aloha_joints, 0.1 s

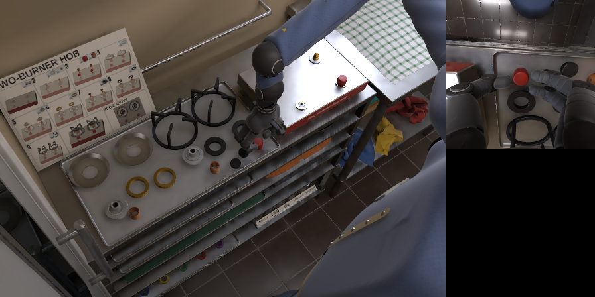R joints 92 43 -118 124 -67 -14 89, 568 -212 32, 0 0 -100, 20 98 0, 34, tips 0 -29 159, 15 28 160, -15 27 161. Torso joints 834. Base. Camera 143 457 1229, 34 -40 -85, -71 -70 4
[1.600, 0.753, -2.061, 2.160, -1.161, -0.242, 1.549, 0.22, 0.000, -0.029, 0.159, 0.015, 0.028, 0.160, -0.015, 0.027, 0.161, 0.834, 0.000, 0.000, 0.000]

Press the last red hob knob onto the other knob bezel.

[1.581, 0.751, -2.064, 2.149, -1.150, -0.260, 1.539, 0.22, 0.000, -0.029, 0.159, 0.015, 0.027, 0.160, -0.015, 0.027, 0.160, 0.834, 0.000, 0.000, 0.000]
